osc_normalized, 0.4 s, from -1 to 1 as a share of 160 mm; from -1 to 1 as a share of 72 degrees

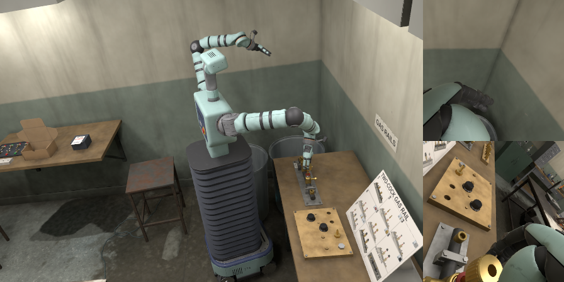R 393 -328 136, 0 1 -100, -69 -73 0, 31, tips 13 16 104, 18 60 105, 3 60 105. L 427 237 597, 65 -54 -53, -41 -84 36, 81, tips 13 10 103, 18 -89 104, 3 -89 105. Base. Camera -292 -1665 1287, 12 84 -53, 96 -24 -16

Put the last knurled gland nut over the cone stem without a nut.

[-0.002, -0.003, -0.109, 0.000, 0.000, 0.000, 0.59, 0.000, 0.000, 0.000, 0.000, 0.000, 0.000, 0.000, 0.000, 0.000, 0.000, 0.000, 0.000, 0.000, 0.000, 0.000, -1.00, 0.000, 0.000, 0.000, 0.000, 0.000, 0.000, 0.000, 0.000, 0.000, 0.000, 0.000, 0.000]
